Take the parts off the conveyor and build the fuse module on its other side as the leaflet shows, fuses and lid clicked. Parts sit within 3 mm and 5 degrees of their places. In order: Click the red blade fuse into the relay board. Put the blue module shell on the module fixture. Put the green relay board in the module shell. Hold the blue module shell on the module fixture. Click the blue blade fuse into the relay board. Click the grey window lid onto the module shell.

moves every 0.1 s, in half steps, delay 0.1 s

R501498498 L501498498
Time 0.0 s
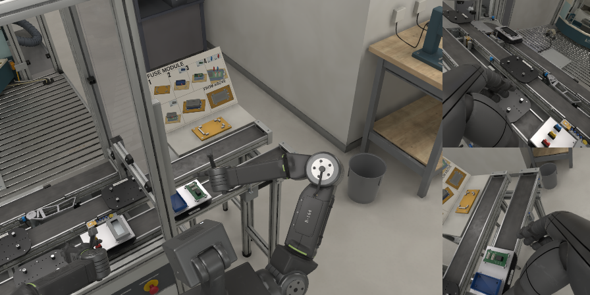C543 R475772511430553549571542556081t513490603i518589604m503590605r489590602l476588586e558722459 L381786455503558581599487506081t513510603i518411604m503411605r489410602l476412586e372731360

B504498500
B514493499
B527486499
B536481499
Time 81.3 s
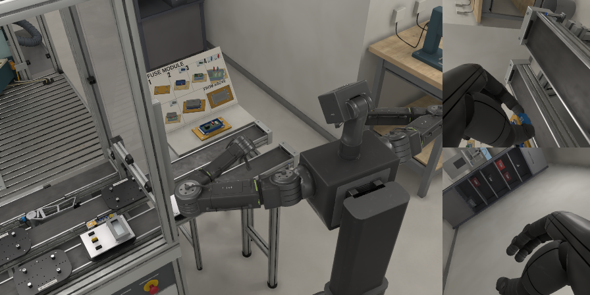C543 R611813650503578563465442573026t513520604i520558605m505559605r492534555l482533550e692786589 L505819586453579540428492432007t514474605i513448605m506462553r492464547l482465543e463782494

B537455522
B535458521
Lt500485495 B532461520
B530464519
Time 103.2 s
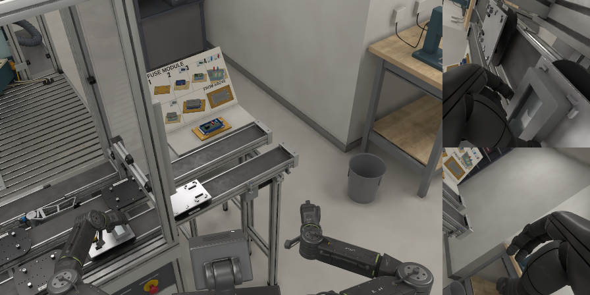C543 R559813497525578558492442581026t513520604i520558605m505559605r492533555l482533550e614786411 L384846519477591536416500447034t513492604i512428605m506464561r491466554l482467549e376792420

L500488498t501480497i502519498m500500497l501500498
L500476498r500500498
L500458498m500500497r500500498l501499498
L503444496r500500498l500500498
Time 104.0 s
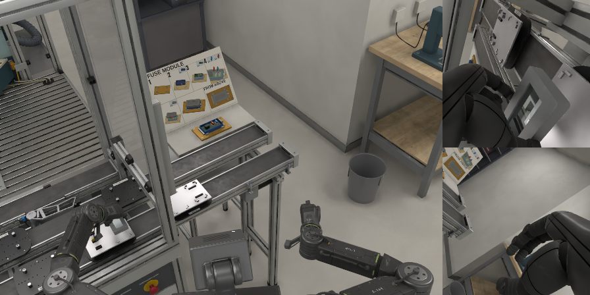C543 R559813497525577558492442581026t513520604i520558605m505559605r492533555l482533550e614786411 L384836519477591536415500447032t513491604i513428606m506464555r491466550l482467544e375789419

Lm500499498r500499498l500499499
hold
hold
L515496486500500502500
L529492473501502504500
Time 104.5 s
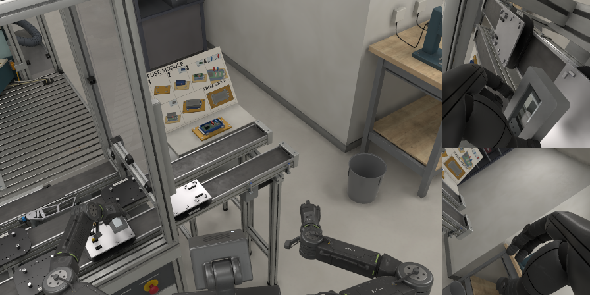C543 R559813497525578558492442581026t513520604i520558605m505559605r492533555l482533550e614786411 L384835519477591536416500447033t513491604i513428606m506463553r492465548l482466543e375788419

L549488454503504507500
L568484437505504509500
L583482423506506511500
L592480415506506511500
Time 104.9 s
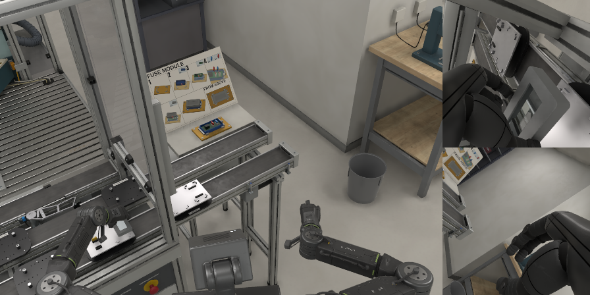C543 R559813498525578558492442581026t513520604i520558605m505559605r492534555l482533550e614786411 L390834513474589537415498448033t513491604i513428606m506463553r492465548l482466543e371786413

L597480412506508511500
L600480408506508513500
L600480408506508513500
L599480410506508513500e491486480
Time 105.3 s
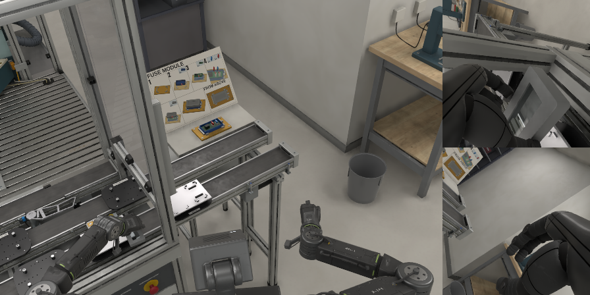C543 R559813497525578558492442581026t513520604i520558605m505559605r492533555l482533550e614786411 L405830499469586542413493450033t513491604i513428606m506463553r492465548l482466543e367784404

L599480410506506513500
L599480410504506513500
L592482417504506511500
L582482425505506509500
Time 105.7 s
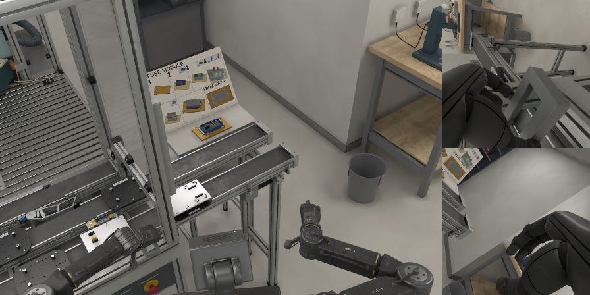C543 R559813497525578558492442581026t513520604i520558605m505559605r492534555l482533550e614786411 L421827485464581546412488453033t513491604i513428606m506463553r492465548l482466543e365782401

L561486442505504507500
L542490459503504505500
L525494476
L510498488500502502500
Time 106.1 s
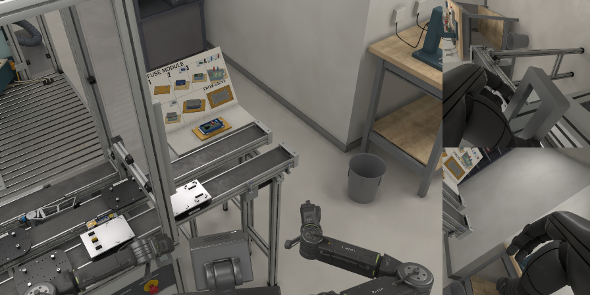C543 R559813497525578558492442581026t513520604i520558605m505559605r492534555l482533550e614786411 L433825474462578549412485455033t513491604i513428606m506463553r492465548l482466543e366783404

hold
hold
L500498498
hold
B501499500
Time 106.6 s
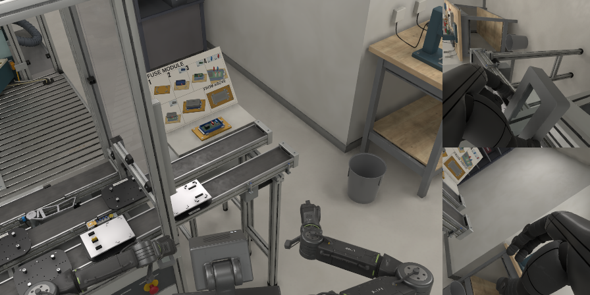C543 R559813497525578558492442581026t513520604i520558605m505559605r492534555l482533550e614786411 L434825473461578549412484456033t513491604i513428606m506463553r492465548l482466543e366783404

B502497502
B505493504
B508488505
B511484507
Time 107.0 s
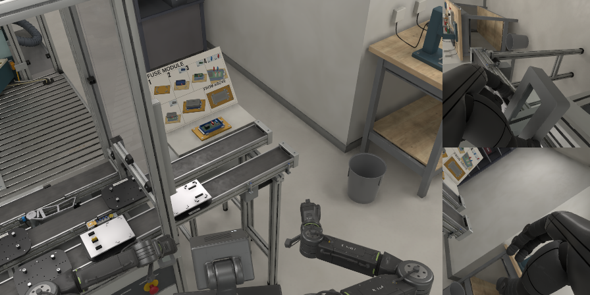C543 R559812499524577559491442581026t513520604i520558605m505559605r492534555l482533550e615786413 L435824474461578549412484455033t513491604i513428606m506463553r492465548l482466543e368783405

B514481509
B517477511
B519474513
B522470515
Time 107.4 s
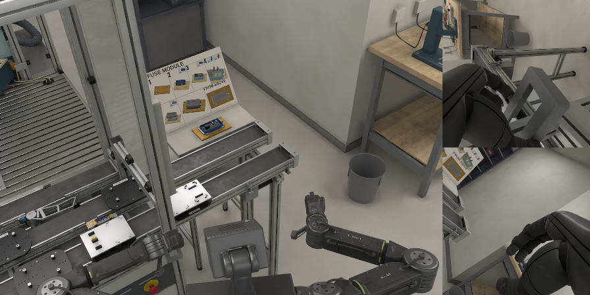C543 R564813509522577559489442581026t513520604i520558605m505559605r492534555l482533550e622786423 L440825480460578548413484453033t513491604i513428606m506463553r492465548l482466543e375783408

Lt502481498r500499499l500499500 B525467516
B527464517
B529461519
B531458521
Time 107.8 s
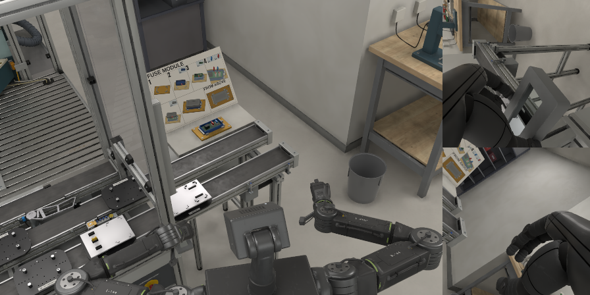C543 R571813524519577560485442580026t513520604i520558605m505559605r492534555l482533550e632786441 L449825489457578546416484448033t513491605i513428606m506463553r492464547l481465543e386783414

B533455522
B535453522
B537450524
B538448525
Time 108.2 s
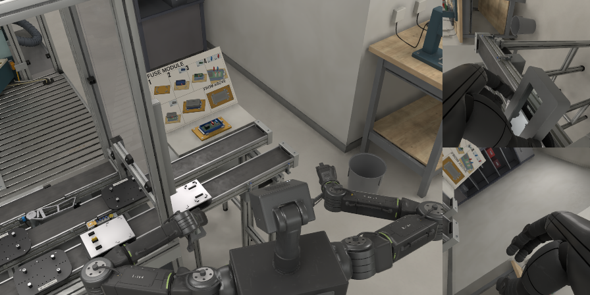C543 R579813545515577561480442579026t513520604i520558605m505559605r492534555l482533550e645786465 L460824502454578543419484443033t514491605i513428606m506463553r492464547l481465543e402783422

B540447526
B541445527
B542444528
B543443528
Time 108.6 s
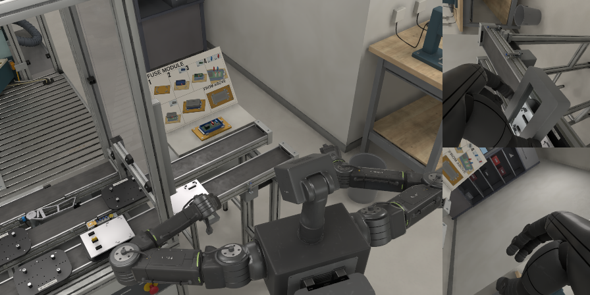C543 R587813571510578562473442577026t513520604i520558605m505559605r492533555l482533550e659786496 L471825518451578539424484437033t514491605i513428606m506463553r492464547l481465543e419783434

B544442528
B545441528
B545440529
B545440529
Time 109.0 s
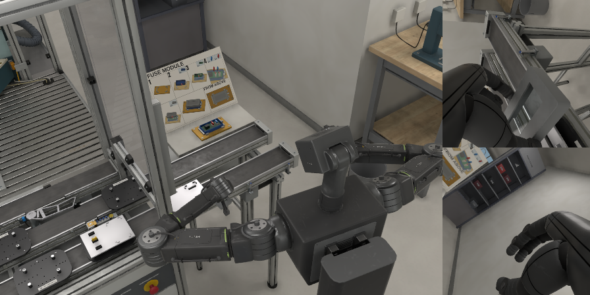C543 R592813600505577563467442574026t513520604i520558605m505559605r492533555l482533550e671786531 L482824537448578534430484430033t514491605i513428606m506463553r492464547l481465543e437783448

B544441529
B544441529
B544441529
B543442528
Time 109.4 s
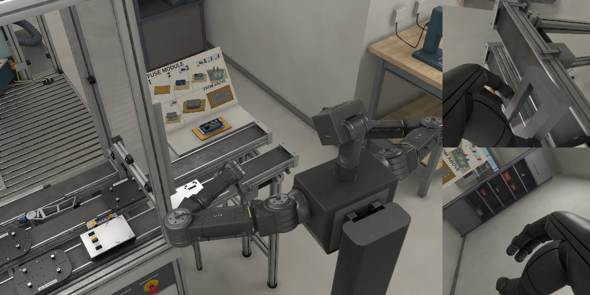C543 R596813629499578563460442571026t513520604i520558605m505559605r492533555l482533550e680786568 L491824557445578530437484424033t514491605i513428606m506463553r492464547l481465543e455783465

B542444527
B542445526
B540447526
B538449526
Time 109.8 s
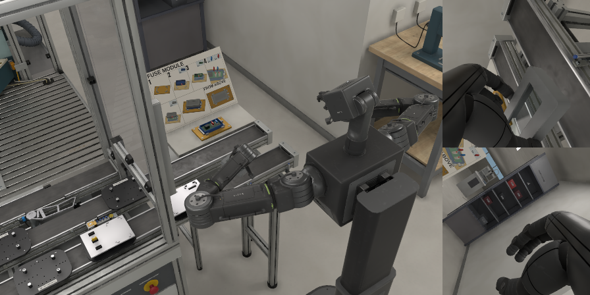C543 R597813657494578563455442567026t513520604i520558605m505559605r492534555l482533550e685786604 L499824577442578525443484419033t514491605i513428606m506463553r492464547l481465543e470783482

B537450524
B536452523
B534455522
B531458520
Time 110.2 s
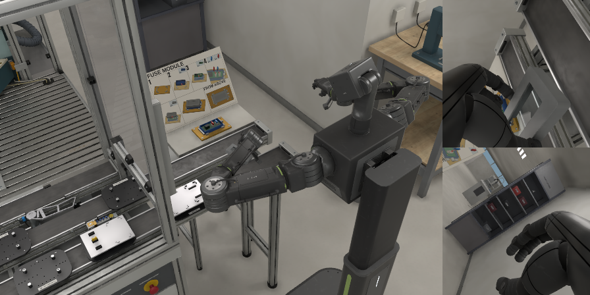C543 R595813682489578562450442564026t513520604i520558605m505559605r492533555l482533550e688786635 L503824594441578521449484415033t514491605i513428606m506463553r492464547l481465543e482783497

B529461519
B527463518
B524466516
B522470514
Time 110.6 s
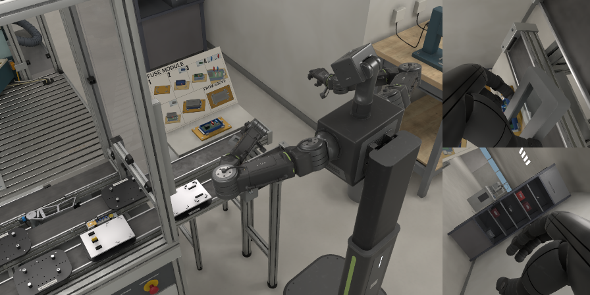C543 R593813701486578561446442561026t513520604i520558605m505559605r492534555l482533550e688786661 L506825608440578517454484413033t514491605i513428606m506463553r492464547l481465543e491783511

B520474513
B517477511
Lt500481497 B514481509
B511484508
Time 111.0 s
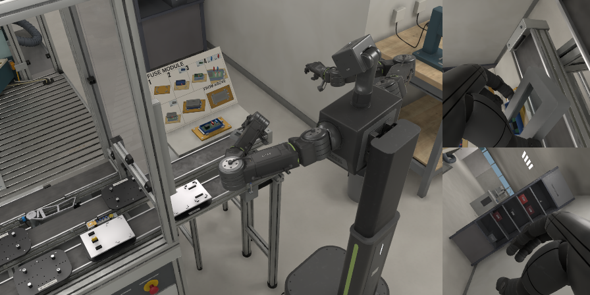C543 R591813713483578561444442559026t513520604i520558605m505559605r492534555l482533550e687786678 L508825617439578515458484411033t514491605i513428606m506463553r492464547l481465543e496783520

B508488506
B506492504
hold
hold
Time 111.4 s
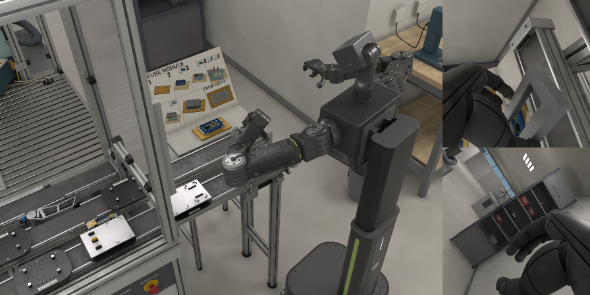C543 R590813718482578561443442558026t513520604i520558605m505559605r492534555l482533550e687786685 L508824621439578514459484410033t513491605i513428606m506463553r492464547l481465543e499783524

hold
hold
hold
hold
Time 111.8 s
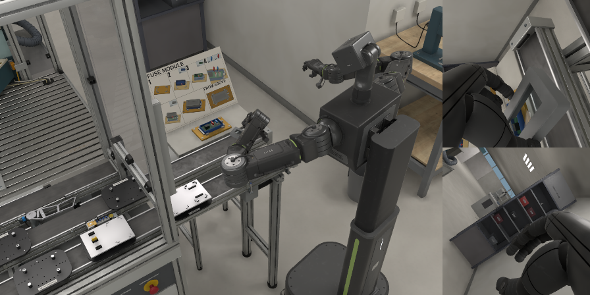C543 R590813717483577561443442558026t513520604i520558605m505559605r492533555l482533550e687786686 L508824620439578514459484410033t513491605i513428606m506463553r492464547l481465543e499783524

L495500510502494499500
L486504520503488497500
L473508539505478496500
L463510556506468495500
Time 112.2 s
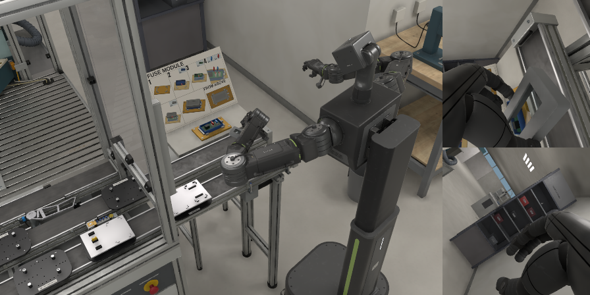C543 R590813718482578561443442558026t513520604i520558605m505559605r492534555l482533550e687786686 L506825623439578512463485408033t513491605i513428606m506463553r492464547l481465543e498784526

L454512569506462492500
L451512577508458491500
L447514580511456491500
L447514580511454491500
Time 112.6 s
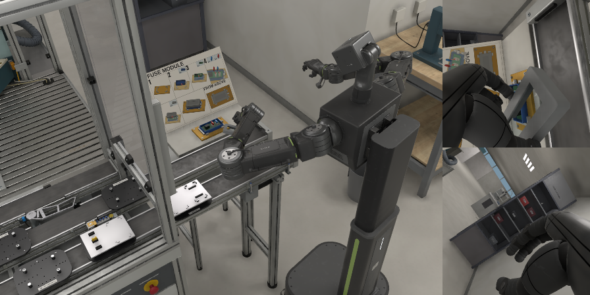C543 R590813718483578561443442558026t513520604i520558605m505559605r492533555l482533550e687786686 L499827634442581502482489402033t513491605i513428606m506463553r492464547l481465543e496788538

L446514578511454491500
L446514578511454491500e506518593
L446514578509456492500e510514594
L446514578509456492500e514510596
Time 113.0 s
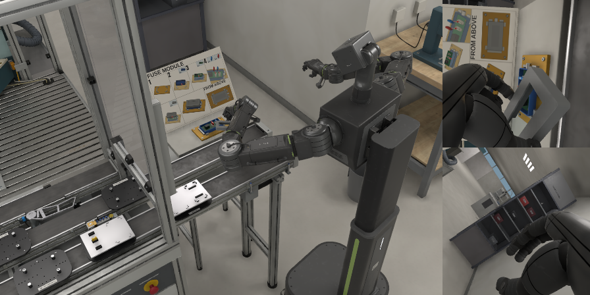C543 R590813718483578561443442558026t513520604i520558605m505559605r492534555l482533550e687786686 L490830647448585491508495400033t513491605i513428606m506463553r492464547l481465543e496792553

L446514578509456492500
L446512578512454492500
L443512578512454492500
L445516577510456494500
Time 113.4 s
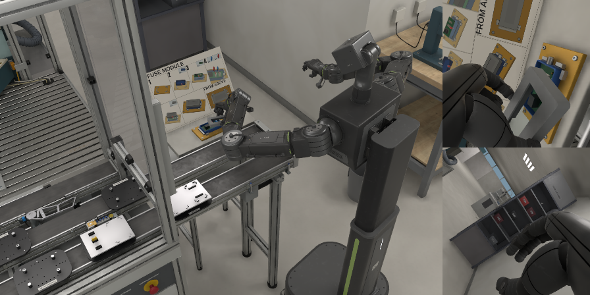C543 R590813718483578561443442558026t513520604i520558605m505559605r492534555l482533550e687786686 L481833660456588483533498406033t513491605i513428606m506463553r492464547l481465543e499794568

L450532570508464493500t502481497
L457546564507472496500
L468548546
L481540527503492500500
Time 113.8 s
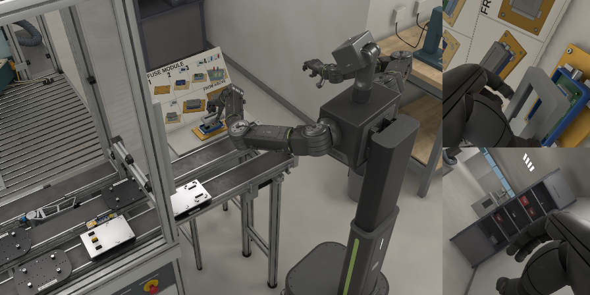C543 R590813718483578561443442558026t513520604i520558605m505559605r492533555l482533550e687786686 L473839672464591478552499414033t513491605i513428606m506463553r492464547l481465543e506795584

L491524511
hold
hold
hold
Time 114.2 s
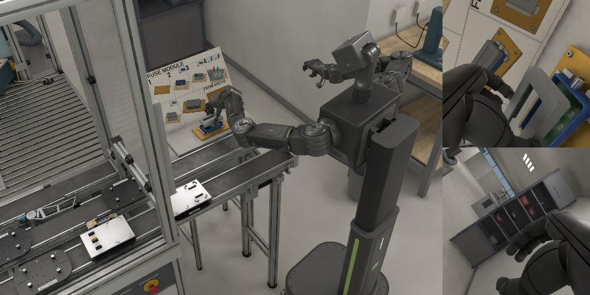C543 R590813718482578561443442558026t513520604i520558605m505559605r492534555l482533550e687786686 L471843675464591477553500416033t514491605i513428606m506463553r492464547l481465543e510797590

L500500497501500502500
hold
hold
hold
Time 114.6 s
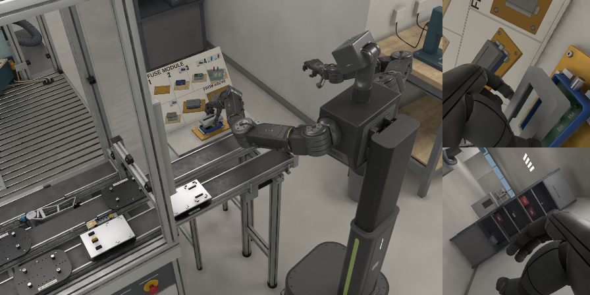C543 R590813718482578561443442558026t513520604i520558605m505559605r492533555l482533550e687786686 L471843675464591478553501416033t514491605i513428606m506463553r492464547l481465543e510797590

hold
hold
L499498496
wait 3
L499506496
L499516496
L499524496
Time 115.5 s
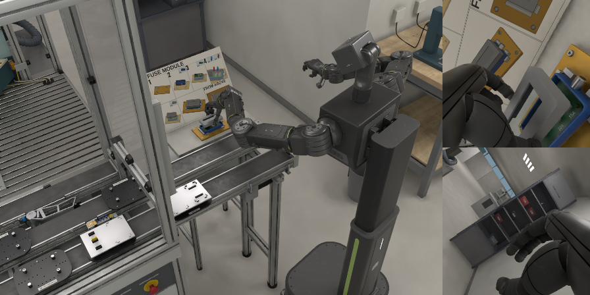C543 R590813718482578561443442558026t513520604i520558605m505559605r492534555l482533550e687786686 L471844675464591478553501416033t514491605i513428606m506463553r492464547l481465543e510797590

L499524496499502498500
L499520496
L500516497
hold
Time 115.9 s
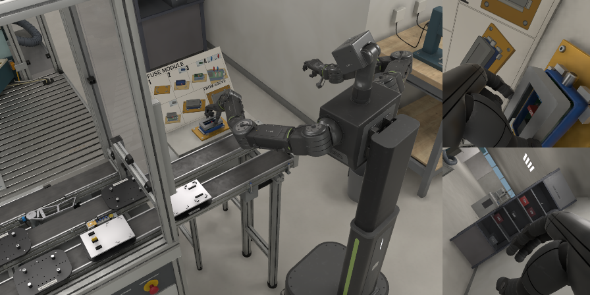C543 R590813718482578561443442558026t513520604i520558605m505559605r492534555l482533550e687786686 L470848674464591478553500415033t514491605i513428606m506463553r492464547l481465543e511799590

hold
hold
L500508494t501477496i501524497
L499514493t502465490i503536491m500500501
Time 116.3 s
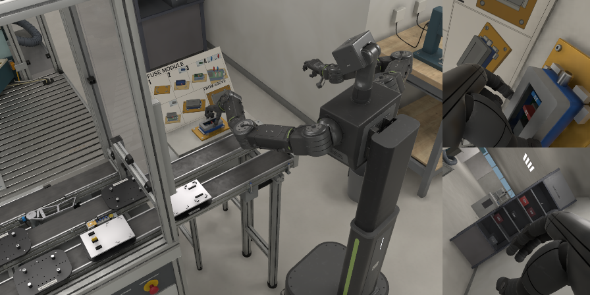C543 R590813718482578561443442558026t513520604i520558605m505559605r492533555l482533550e687786686 L470849675464591478553500415033t513491605i513428606m506463553r492464547l481465543e511799590

L498518491t503462488i504539489
L496522490t504461488i505540488
L496522490i506541488m500500499
Li505541488
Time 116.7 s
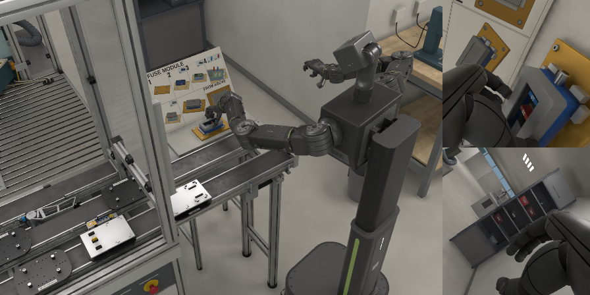C543 R590813718482577561443442558026t513520604i520558605m505559605r492534555l482533550e687786686 L471850674464591478553501415032t512489604i513427605m506463553r492464547l481465543e511800590

L496512493
L496506493
L498500494
L500494494
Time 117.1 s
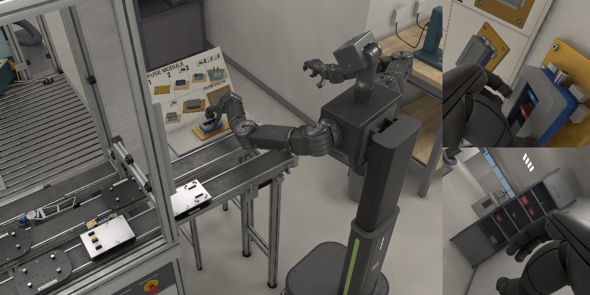C543 R590813718482578561443442558026t513520604i520558605m505559605r492534555l482533550e686786686 L471850674464591478553501415031t512489604i513427605m506463552r492464547l481465543e511800590

L500492494
L500490494t503462487i504541488
L500490494
hold
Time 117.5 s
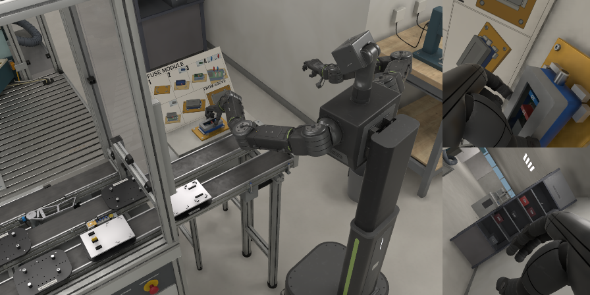C543 R590813718482578561443442558026t513520604i520558605m505559605r492534555l482533550e687786686 L471849674464591478553500415032t512489604i510427605m506463552r492464547l481465543e511800590

hold
hold
L500504494
L502510496
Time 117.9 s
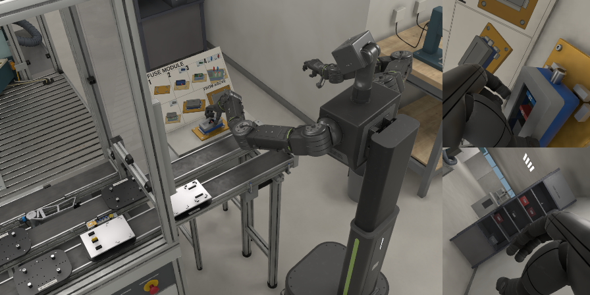C543 R590813718482578561443442558026t513520604i520558605m505559605r492534555l482533550e687786686 L471848674464591478552500415031t512489604i510427605m506463552r492464547l481465543e511799589

hold
L499508496t501470492i505532494
Lt500490499i502511500
Lt500501500i500499500
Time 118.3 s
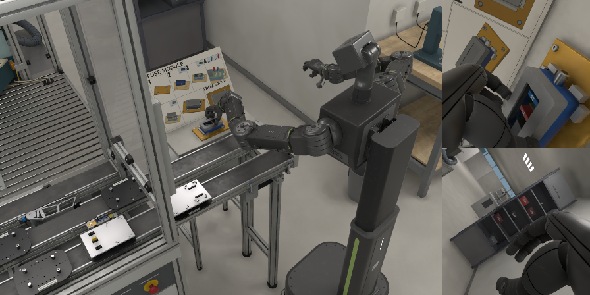C543 R590813718482578561443442558026t513520604i520558605m505559605r492534555l482533550e687786686 L471849674464591478552500415032t512489604i511427605m506463552r492464547l481465543e511800590

Lt500501500i499499500
Lt500501500i499499500
Lt500502500i499499500
Lt500506500i500495500m500500502r500501501l500501501
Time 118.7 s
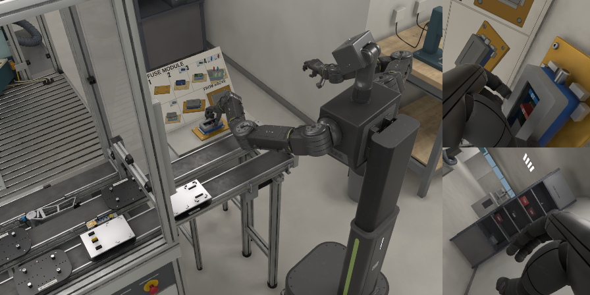C543 R590813718482578561443442558026t513520604i520558605m505559605r492534555l482533550e687786686 L470850674464591477553500415036t512492604i510424605m506463552r492464547l481465543e511800590

Lt500511500i501491500m500501505r500502503l500500502
Lt501508500i502493500m500501507r500501505l500501503
Li502499500m500501506l501502505
Lt501500500i501504500m499500505r500500502
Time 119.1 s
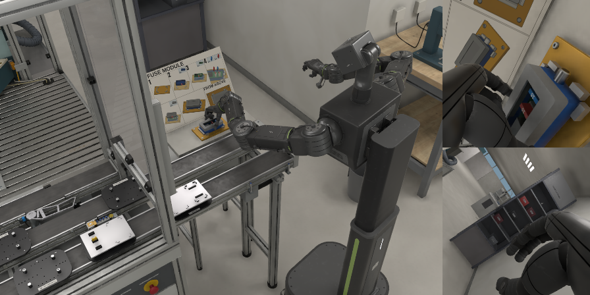C543 R590813718482578561443442558026t513520604i520558605m505559605r492534555l482533550e687786686 L470850674464591478553500415048t513501604i512416605m506464558r492466551l481466545e511800590

Lt500499500i501504500r500500502l500500502
Li500503500l500500501
Lr500500502l500500501
L502496496r500500502
L502484496e496488501
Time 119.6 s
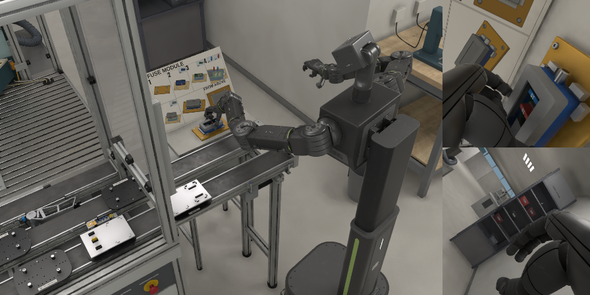C543 R590813718482578561443442558026t513520604i520558605m505559605r492534555l482533550e687786686 L470850674464591478553500415045t513500604i512421605m505464562r492466554l482467549e511800590

L502466496l501500501
L502442496r500500501
L505422493503500497500
L524418479510500494500
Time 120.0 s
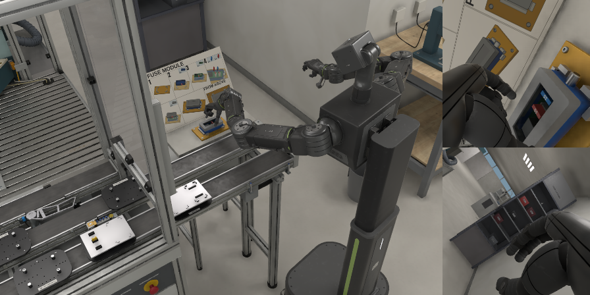C543 R590813718482578561443442558026t513520604i520558605m505559605r492534555l482533550e687786686 L471844674464591478553500415045t513500604i512421605m505464562r492466555l482467550e510798589

L545424464521500487500
L565438447527500482500
L574450439531500478500e460496408
L575462437531500478500e464488410
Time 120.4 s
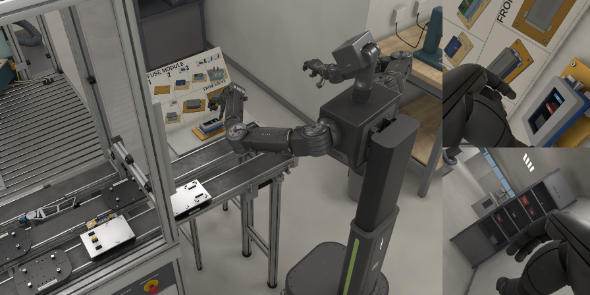C543 R590813718482578561443442558026t513520604i520558605m505559605r492534555l482533550e687786686 L478832669470595489553506415045t513500604i512421605m505464562r492466555l482467550e504796580

L571472444527500479500
L556480457521500482500
L539488469514500485500
L522492483
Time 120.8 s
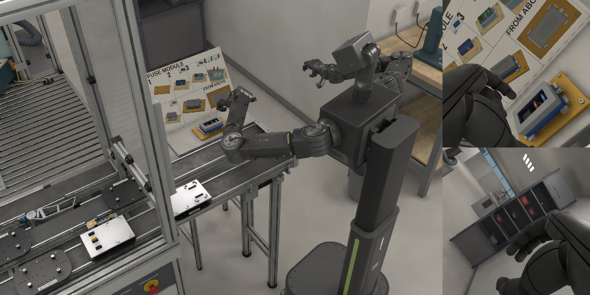C543 R590813718482577561443442558026t513520604i520558605m505559605r492534555l482533550e687786686 L489827661480598503554514417045t513500604i512421605m505464562r492466555l482467550e499795566

L511496491
hold
hold
hold
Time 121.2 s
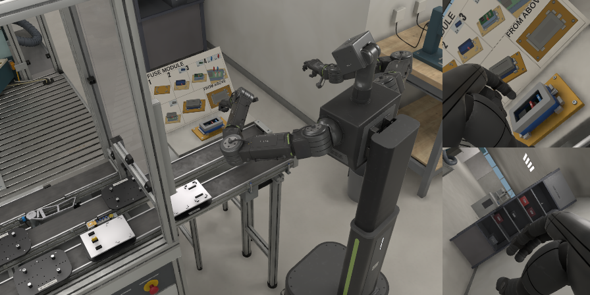C543 R590813718482578561443442558026t513520604i520558605m505559605r492534555l482533550e687786686 L491827660483598505554514417045t513500604i512421605m505464562r492466555l482467550e498795563

hold
hold
hold
hold
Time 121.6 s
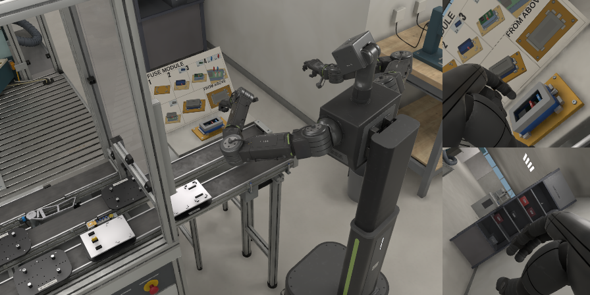C543 R590813718482578561443442558026t513520604i520558605m505559605r492534555l482533550e687786686 L491827660483598505554514417045t513500604i512421605m505464562r492466555l482467550e498795563

hold
hold
hold
hold
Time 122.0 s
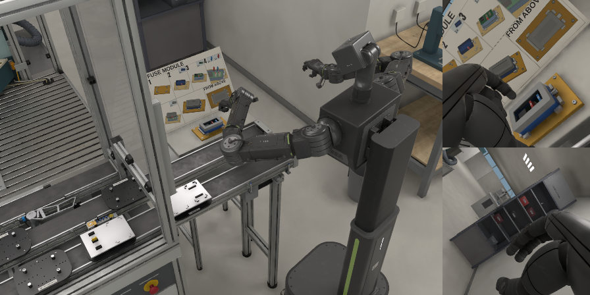C543 R590813718482578561443442558026t513520604i520558605m505559605r492534555l482533550e687786686 L491827660483598505554514417045t513500604i512421605m505464562r492466555l482467550e498795563

done
